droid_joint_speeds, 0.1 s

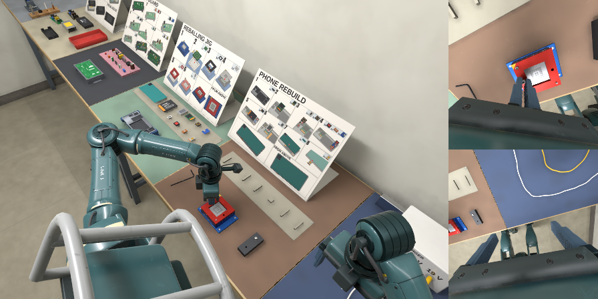R joints 114 34 -74 97 -64 115 -108, 393 -139 272, 0 0 -100, 0 -100 0, 110. L joints 112 71 -109 121 -83 87 -163, 376 300 53, 1 0 -100, -54 -84 0, 6. Torso joints 255. Base. Camera 74 -171 890, 41 55 -73, 81 -59 1

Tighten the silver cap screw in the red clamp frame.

[0.00, 0.00, 0.00, 0.00, 0.00, 0.00, 0.00, 0.00, 0.00, 0.02, 0.00, 0.01, 0.00, 0.00, -0.02, 1.00, 0.000, 0.000, 0.000, 0.00]
